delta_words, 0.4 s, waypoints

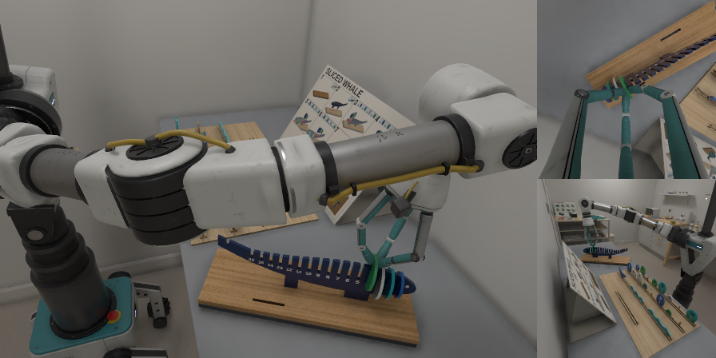R 212 439 387, -10 99 2, -37 -6 93, 1, tips 0 -7 198, 9 4 200, -5 1 198. Base. Camera 1429, 3 59 81, 100 -5 0

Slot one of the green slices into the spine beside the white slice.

R down 9 cw 1 open 2t500510497i483489492m515496494 B500500500
